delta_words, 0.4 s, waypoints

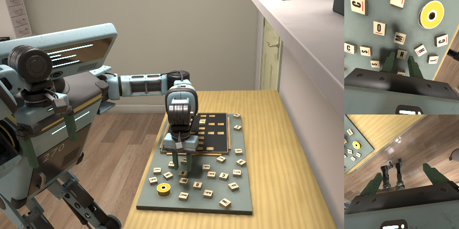R -306 370 618, 0 100 0, -47 0 -88, 110. L -9 648 903, -1 100 -2, -95 0 30, 36. Base. Camera 1505, -3 44 90, 100 7 0

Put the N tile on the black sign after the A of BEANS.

R right 0 L down 20 away 1 B500500500
